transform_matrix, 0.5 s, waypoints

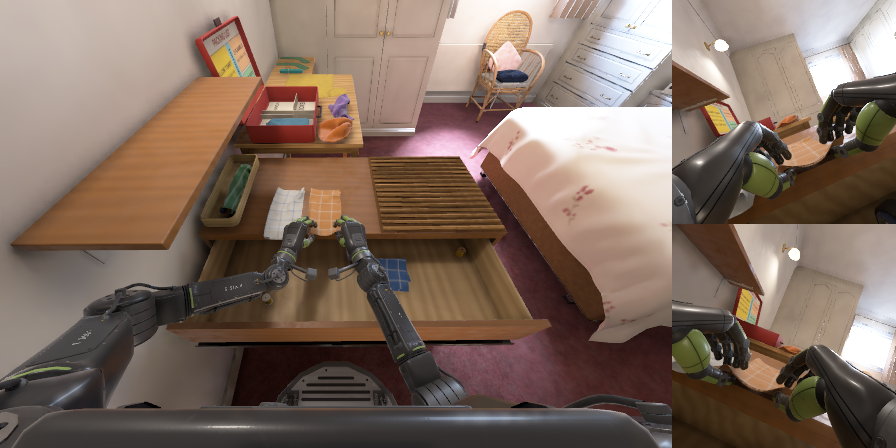R 570 -5 712, 67 40 -62, 68 1 74, 11, tips 15 36 123, 21 61 124, 4 64 125, -13 59 122, -28 61 109. L 570 78 710, 68 -39 -63, -68 0 -73, 14, tips 16 -33 124, 21 -62 125, 4 -63 125, -13 -59 122, -27 -61 109. Base. Head 0 50. Camera 99 1 1307, 64 0 -77, 0 -100 0
right matrix: -0.298 0.677 0.673 0.570 0.918 0.010 0.396 -0.005 0.261 0.736 -0.624 0.712; gripper: 0.011; thumb: 0.015 0.036 0.123; index: 0.021 0.061 0.124; middle: 0.004 0.064 0.125; ring: -0.013 0.059 0.122; little: -0.028 0.061 0.109
left matrix: -0.284 -0.680 0.676 0.570 -0.921 -0.002 -0.389 0.078 0.266 -0.733 -0.625 0.710; gripper: 0.014; thumb: 0.016 -0.033 0.124; index: 0.021 -0.062 0.125; middle: 0.004 -0.063 0.125; ring: -0.013 -0.059 0.122; little: -0.027 -0.061 0.109
base: 0.000 0.000 0.000
head: 0.000 0.873

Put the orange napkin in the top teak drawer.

right matrix: -0.298 0.677 0.673 0.568 0.918 0.010 0.396 -0.005 0.261 0.736 -0.624 0.710; gripper: 0.004; thumb: 0.015 0.039 0.123; index: 0.021 0.056 0.125; middle: 0.004 0.059 0.124; ring: -0.013 0.054 0.122; little: -0.027 0.056 0.109
left matrix: -0.284 -0.680 0.676 0.567 -0.921 -0.002 -0.390 0.078 0.266 -0.734 -0.625 0.707; gripper: 0.011; thumb: 0.016 -0.035 0.124; index: 0.021 -0.061 0.125; middle: 0.004 -0.061 0.125; ring: -0.013 -0.057 0.122; little: -0.027 -0.059 0.109
head: -0.002 0.874
